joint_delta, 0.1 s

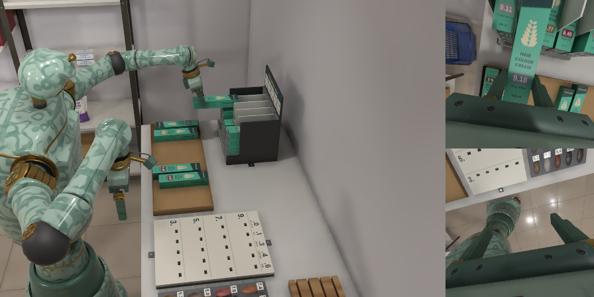R joints 137 69 -94 133 -105 132 -161, 301 -280 307, 0 0 -100, 0 -100 0, 110. L joints 87 61 -69 85 110 -103 55, 574 421 181, 31 0 -95, 1 -100 1, 44. Torso joints 332. Base. Camera 439 -1199 1140, 11 80 -60, 99 -13 1

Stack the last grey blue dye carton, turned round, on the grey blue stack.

L507436506396477506454490 B500500500
